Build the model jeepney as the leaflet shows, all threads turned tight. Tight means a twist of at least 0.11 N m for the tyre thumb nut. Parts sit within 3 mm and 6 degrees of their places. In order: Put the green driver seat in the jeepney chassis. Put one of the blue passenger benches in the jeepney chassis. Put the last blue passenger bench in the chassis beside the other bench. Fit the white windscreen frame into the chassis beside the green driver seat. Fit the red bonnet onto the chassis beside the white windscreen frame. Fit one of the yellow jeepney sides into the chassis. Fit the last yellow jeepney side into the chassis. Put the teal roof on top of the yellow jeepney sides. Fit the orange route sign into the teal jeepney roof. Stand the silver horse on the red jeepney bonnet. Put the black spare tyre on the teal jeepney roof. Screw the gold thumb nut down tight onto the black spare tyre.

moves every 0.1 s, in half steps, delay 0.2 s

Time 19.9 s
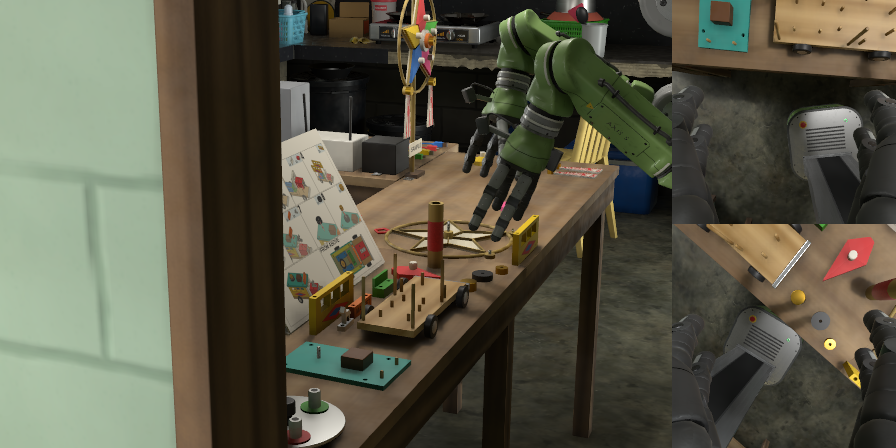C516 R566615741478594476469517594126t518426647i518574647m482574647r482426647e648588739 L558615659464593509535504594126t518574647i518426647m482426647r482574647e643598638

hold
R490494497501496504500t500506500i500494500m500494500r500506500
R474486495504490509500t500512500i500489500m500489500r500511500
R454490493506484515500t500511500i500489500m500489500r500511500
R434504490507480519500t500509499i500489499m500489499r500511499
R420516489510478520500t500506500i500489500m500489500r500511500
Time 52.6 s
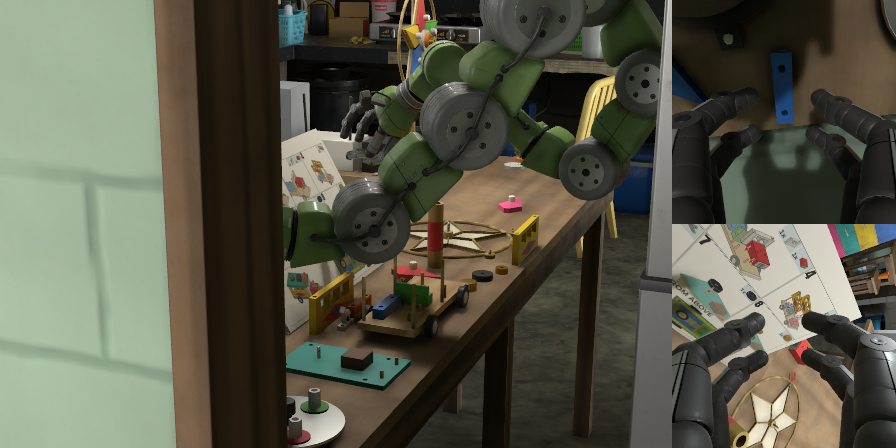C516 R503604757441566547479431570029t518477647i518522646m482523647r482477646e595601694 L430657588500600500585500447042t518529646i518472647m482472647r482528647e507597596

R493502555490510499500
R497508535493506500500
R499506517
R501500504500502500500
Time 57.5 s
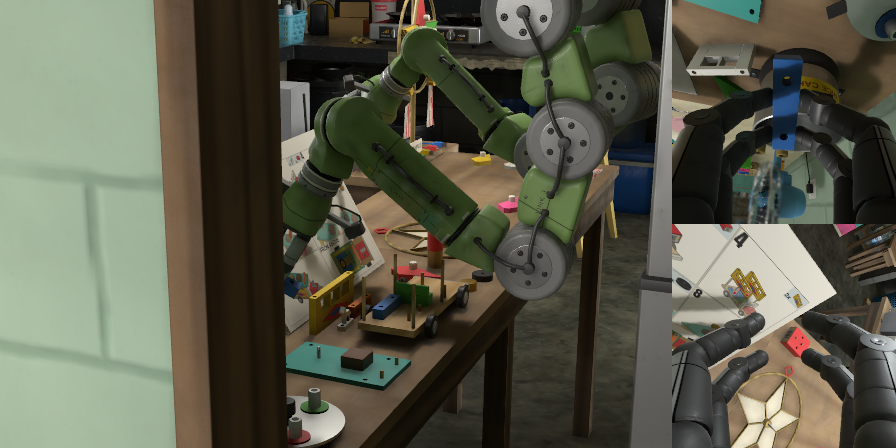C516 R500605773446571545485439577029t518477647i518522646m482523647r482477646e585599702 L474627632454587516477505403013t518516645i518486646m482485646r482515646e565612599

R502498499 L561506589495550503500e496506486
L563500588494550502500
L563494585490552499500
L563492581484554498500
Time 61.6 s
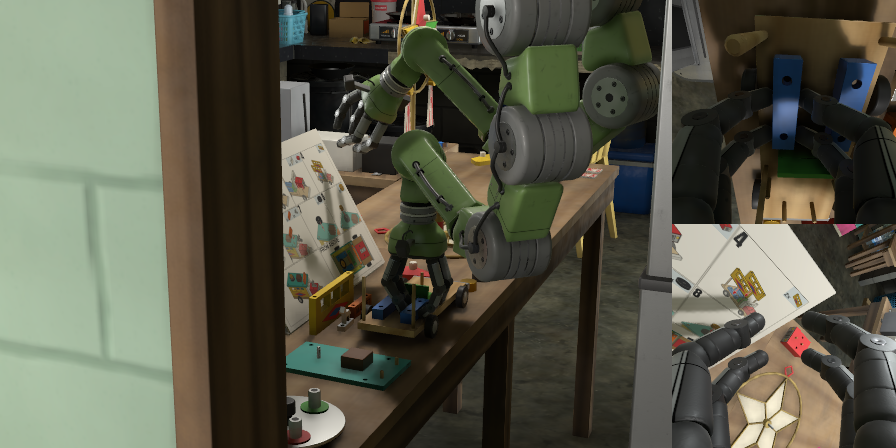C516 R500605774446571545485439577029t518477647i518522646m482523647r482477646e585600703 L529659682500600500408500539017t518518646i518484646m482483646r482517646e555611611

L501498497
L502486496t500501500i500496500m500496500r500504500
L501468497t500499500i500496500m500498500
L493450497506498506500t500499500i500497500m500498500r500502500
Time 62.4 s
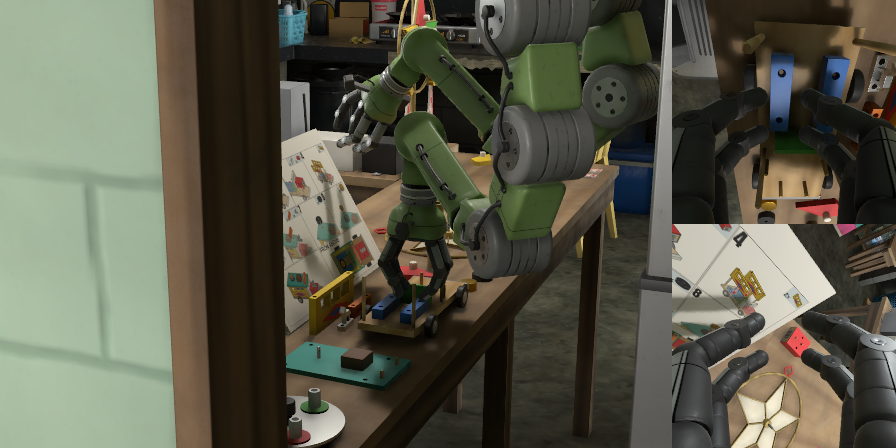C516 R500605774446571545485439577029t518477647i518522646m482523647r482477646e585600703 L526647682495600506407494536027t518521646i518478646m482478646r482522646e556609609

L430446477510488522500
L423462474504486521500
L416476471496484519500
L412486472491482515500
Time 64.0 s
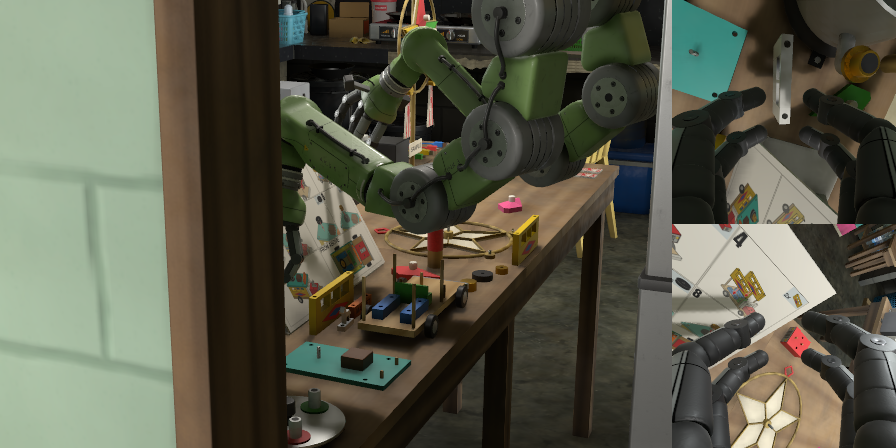C516 R500605774446571545485439577029t518477647i518522646m482523647r482477646e585600702 L465642667480594472402482508030t518523647i518477647m482477646r482522646e531598630

hold
L502500499
hold
R501494497 L502494499
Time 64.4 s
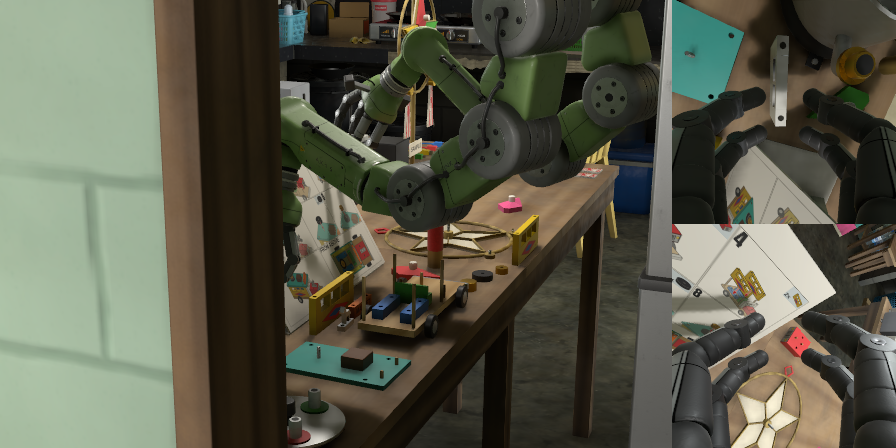C516 R500605773446571545485439577029t518477647i518522646m482523647r482477646e585600702 L465642667480594472402482508030t518523647i518477647m482477646r482522646e530598630

R502482499e500482500 L501482497e498482501
R503464498e500466500 L501466497e498466501
R502452496e497458502 L502452499e497458502
R502450496e495458503 L503450498e497458502
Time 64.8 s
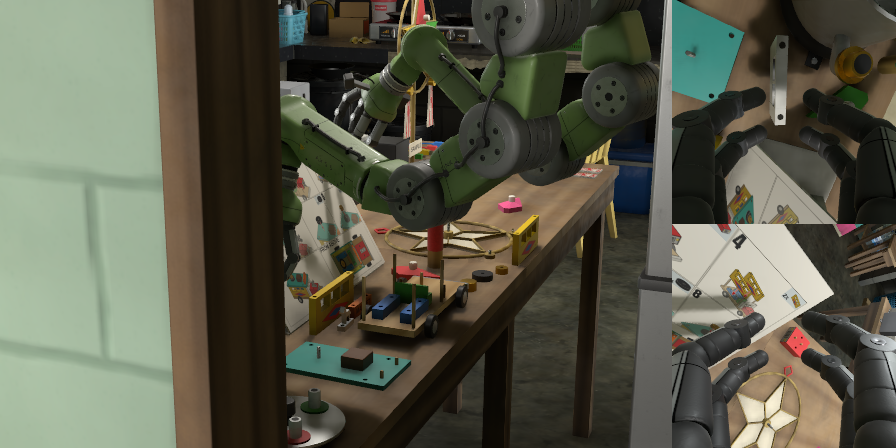C516 R500603774446571545485439577029t518477647i518522646m482523647r482477646e585598703 L465641667480594472402482508030t518523647i518477647m482477646r482522646e530597630

R502454499e497458502 L501454497e498458501
R502460499e498460501 L501460497e498458501
R501470497e503464498 L502470499e500462500
hold
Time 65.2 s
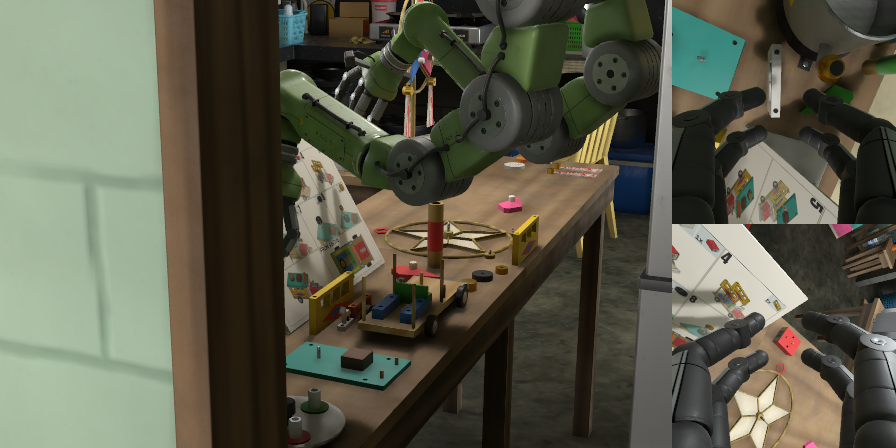C516 R500592774446571545485439577029t518477647i518522646m482523647r482477646e585587703 L465629667480594472402482508030t518523647i518477647m482477646r482522646e530585630

hold
hold
hold
hold
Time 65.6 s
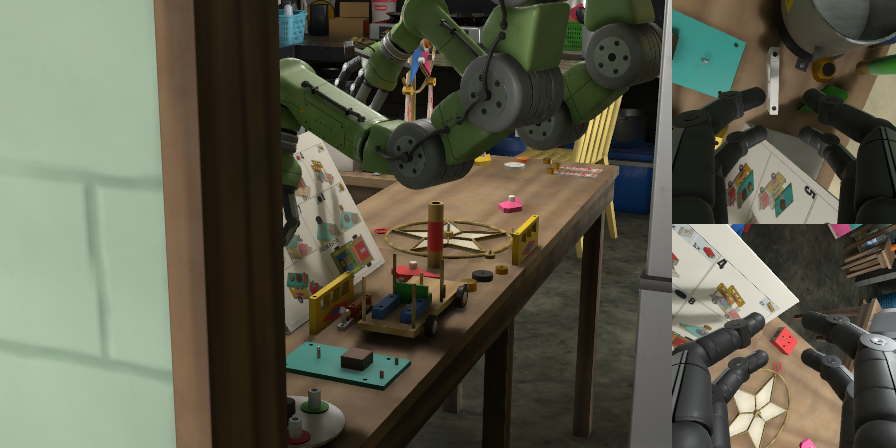C516 R500590773446571545485439577029t518477647i518522646m482523647r482477646e586584702 L465627667480594472402482508030t518523647i518477647m482477646r482522646e530583630

L501516497t500503500i500498500m500497501r500503501
L501536497499500503500
L501552497498500501500i500498500
L502560499496502498500m500499500
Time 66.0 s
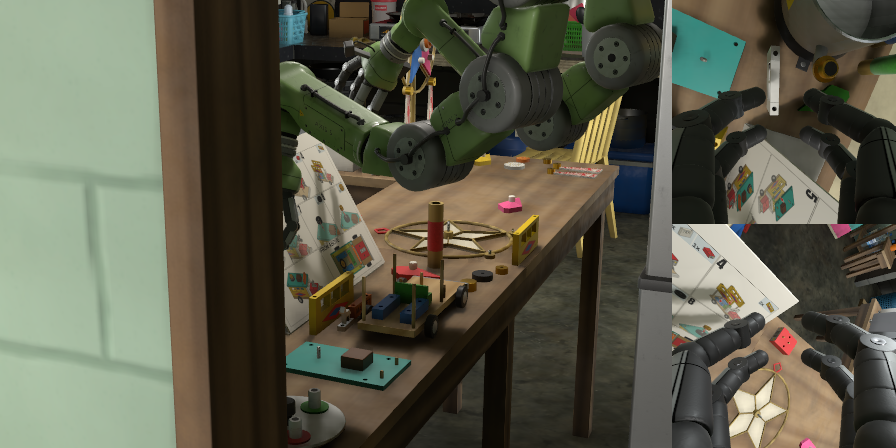C516 R500589773446571545485439577029t518477647i518522646m482523647r482477646e585584702 L465630667480594472402482508032t518524647i518476647m482476647r482523646e530583630

L501562497493500493500
L499556498492500491500
L500546500492500491500
L502532499493498493500
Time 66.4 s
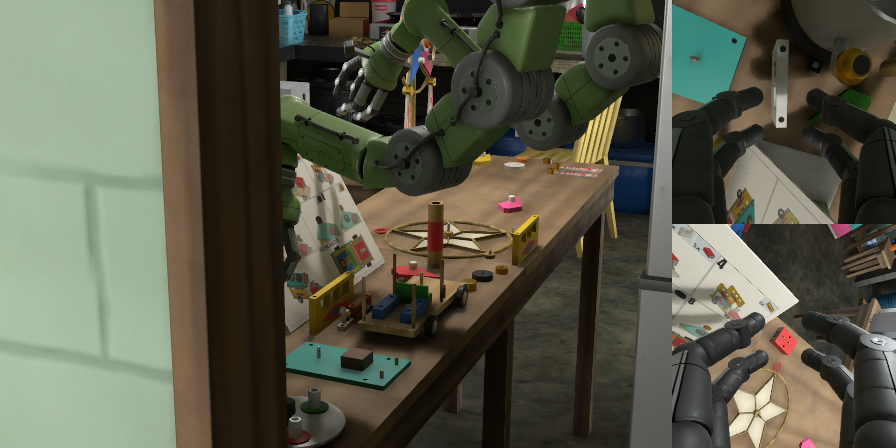C516 R500589773446571545485439577029t518477647i518522646m482523647r482477646e585584702 L465643667483593467401485509035t518526647i518475647m482475647r482525647e530585631

L502516499497498495500
hold
hold
hold
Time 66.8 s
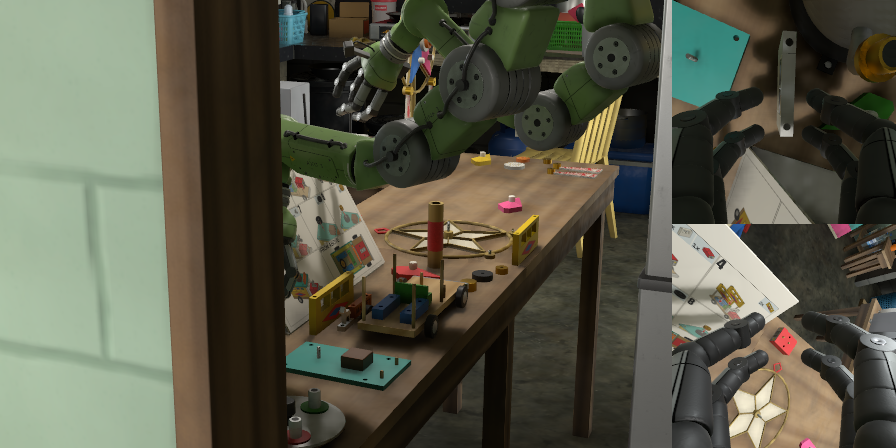C516 R500589774446571545485439577029t518477647i518522646m482523647r482477646e586584702 L464649667488592463401491508035t518526647i518475647m482475647r482525647e526583635

hold
L501498497
hold
L501498497
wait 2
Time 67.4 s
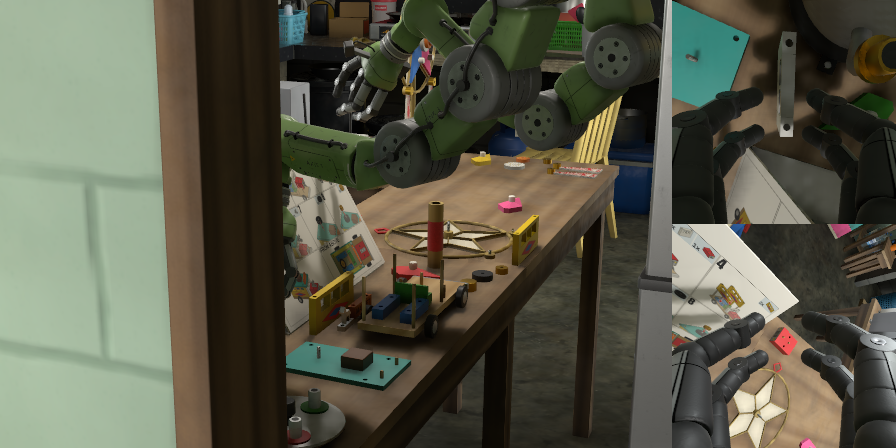C516 R500589774446571545485439577029t518477647i518522646m482523647r482477646e585584702 L464649667488592463401491508035t518526647i518475647m482475647r482525647e526583635

L500522488500502500500t500495500i500506500m500506500r500494500
L496546479
L495554477t500495500i500506500r500494500
L496550479502500499500t500495500i500506500m500506500r500494500
L498538482t500495500i500506500m500506500r500494500
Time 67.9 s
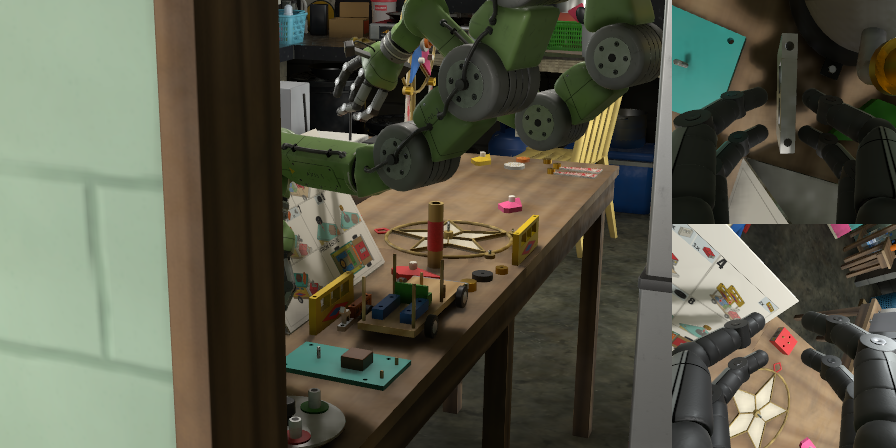C516 R500589773446571545485439577029t518477647i518522646m482523647r482477646e585584702 L464657663488592463401491509025t518521647i518480647m482480647r482520647e525584634

L498524487t500495500i500506500m500506500r500494500
Lt500495500i500506500m500506500r500494500
Lt500495500i500506500m500506500r500494500
Lt500495500i500506500m500503500r500497500
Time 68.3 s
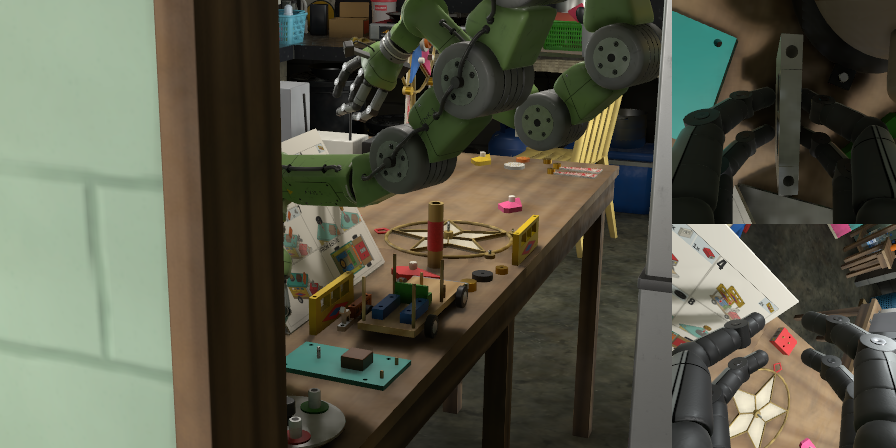C516 R500589773446571545485439577029t518477647i518522646m482523647r482477646e585584702 L463664661489592463401492509014t518516647i518486647m482485647r482514647e524585633

Lt500495498i500508496m500509496r500491496
L501500497t500486493i500521489m500522489r500478489
Lt500478487i500533479m500533480r500467479
Lt500476487i500534479m500534479r500465478
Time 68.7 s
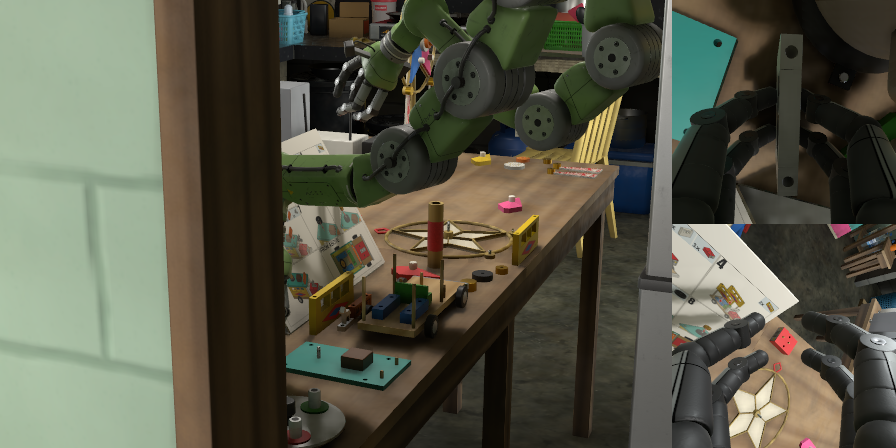C516 R500589773446571545485439577029t518477647i518522646m482523647r482477646e585584702 L463664661489592463401492509008t518513647i518489647m482488647r482512647e525585633

L502496499i500534479
L504488502t500478488
L505474508r500467480
L507456514
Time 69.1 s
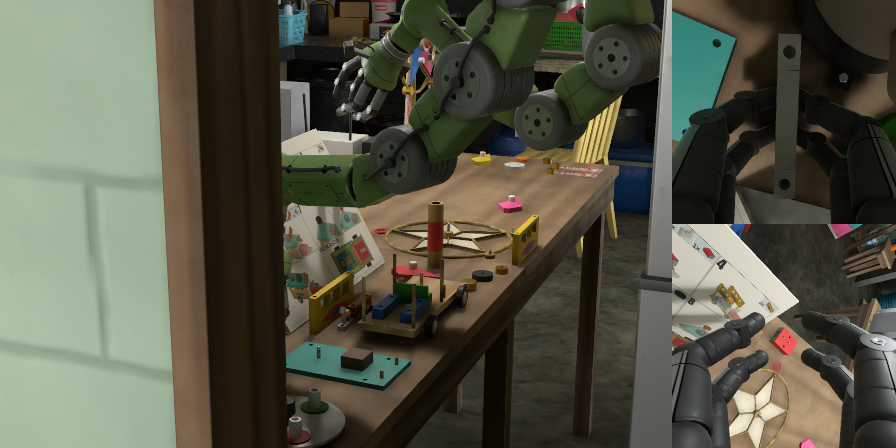C516 R500589773446571545485439577029t518477647i518522646m482523647r482477646e585584702 L463663661489592463401492509006t518512646i518489646m482488646r482511646e525585633

L509442521
L508446519
L505458516
L504478507
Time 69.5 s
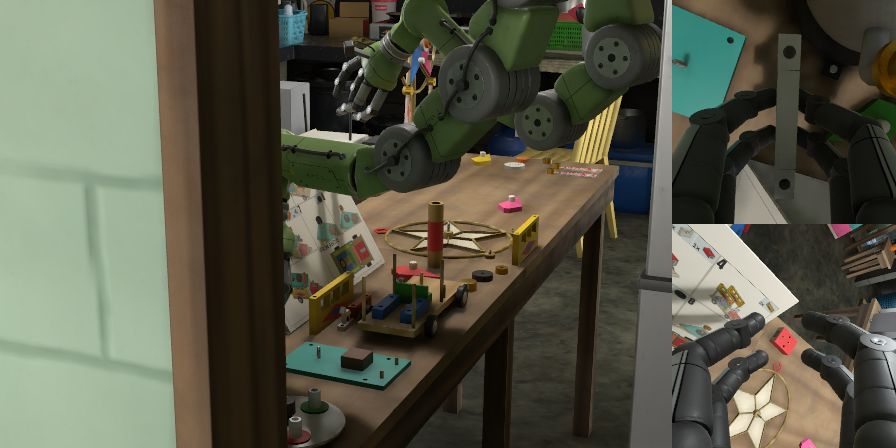C516 R500589773446571545485439577029t518477647i518522646m482523647r482477646e585584702 L464653665488592464401491509006t518512646i518489646m482488646r482511646e526585634

hold
hold
hold
L511484491507494507500
L523468485514486515500
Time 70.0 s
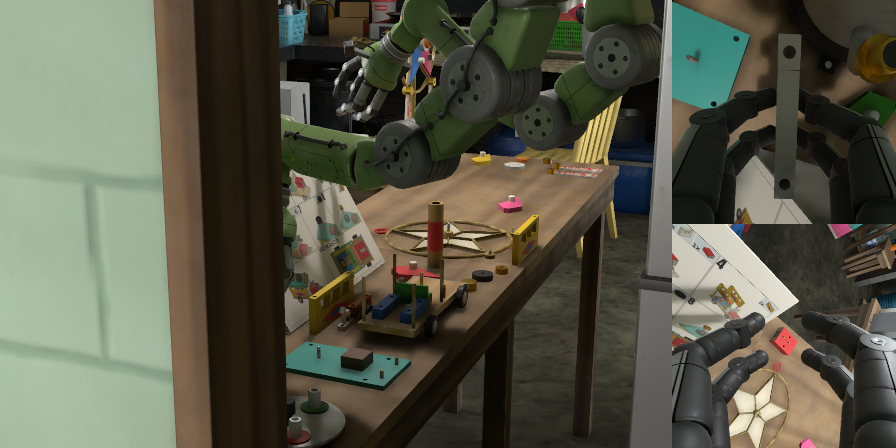C516 R500589773446571545485439577029t518477647i518522646m482523647r482477646e585584702 L465649667489592463401491509006t518512646i518489646m482488646r482511646e526583635

L533460488519482518500
L538458499523482521500
L539458513528480520500
L541460526530480516500
